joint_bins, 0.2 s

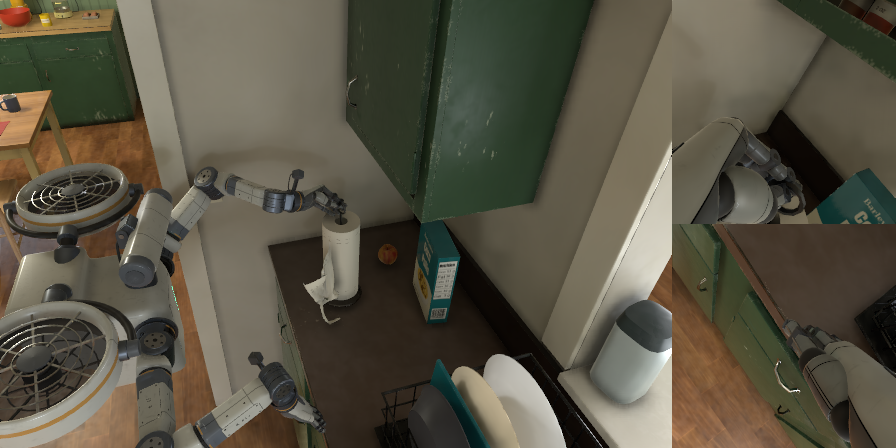R joints 81 93 -66 111 96 -92 -2, 316 -375 1014, -41 -16 -90, 84 32 -44, 29, tips 56 104 74, 27 144 97, 4 153 102, -18 145 98, -39 120 89. L joints 126 32 -103 90 54 -77 152, 620 130 1269, 82 -36 -44, -39 -92 2, 0, tips 12 -48 122, 21 -46 124, 3 -53 125, -12 -47 121, -28 -49 109. Torso joints 566. Camera 249 -1013 2107, 23 76 -60, 96 -29 1

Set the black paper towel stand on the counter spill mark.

128 128 128 128 128 128 128 77 128 128 128 128 128 128 128 128 128 128 128 128 128 128 128 126 134 126 133 124 129 130 0 128 128 128 128 128 128 128 128 128 128 128 128 128 128 128 128
